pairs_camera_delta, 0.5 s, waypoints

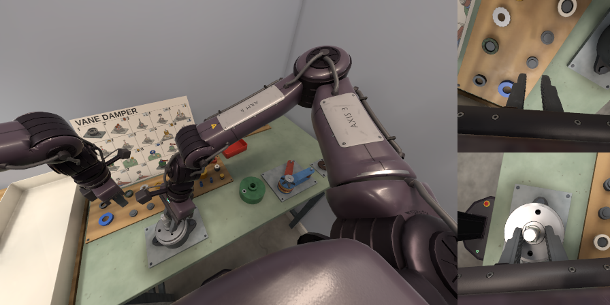R -177 211 460, -34 83 44, -66 -54 52, 31. L -348 154 492, 0 69 72, 78 45 -43, 21. Base. Camera 569, 0 -69 -73

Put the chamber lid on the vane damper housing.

R: position x=+0 y=+7 z=+7 rotation rx=+0.0 ry=-0.1 rz=+0.0 grip=-31 | L: position x=+0 y=+0 z=+0 rotation rx=+0.2 ry=+0.3 rz=-0.1 | base forward=+0 left=+0 turn_left=+0.0
